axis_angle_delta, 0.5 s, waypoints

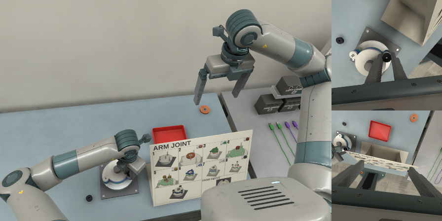R 487 -191 470, 0 0 -100, 0 -100 0, 128. L 445 114 109, 0 0 -100, -82 -57 0, 24. Base. Camera 59 170 1079, 54 -24 -80, -29 -95 9

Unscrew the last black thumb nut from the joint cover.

right position: 0.0 0.0 0.0; rotation: -0.42 -0.91 0.04 0.1
left position: 0.0 0.0 0.1; rotation: 0.00 0.00 1.00 76.6; gripper: 0.0
base: 0.0 0.0 0.0
